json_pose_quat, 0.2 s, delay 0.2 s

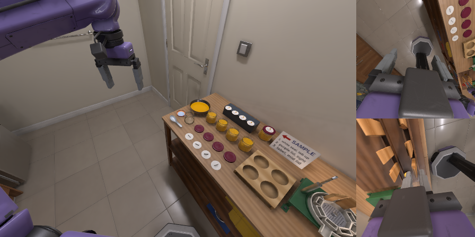R -39 -605 118, 0 0 -100, -61 79 0, 22. L 494 228 482, 0 0 -100, 0 -100 0, 94. Base. Camera 131 9 707, 70 8 -71, 11 -99 0
{"right": {"position": [-0.039, -0.605, 0.118], "rotation": [0.001, 0.324, -0.946, 0.000], "gripper": 0.022}, "left": {"position": [0.494, 0.228, 0.482], "rotation": [0.000, 1.000, 0.000, 0.000], "gripper": 0.094}, "base": [0.000, 0.000, 0.000]}

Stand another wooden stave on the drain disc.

{"right": {"position": [-0.039, -0.606, 0.091], "rotation": [0.001, 0.322, -0.947, 0.001]}}
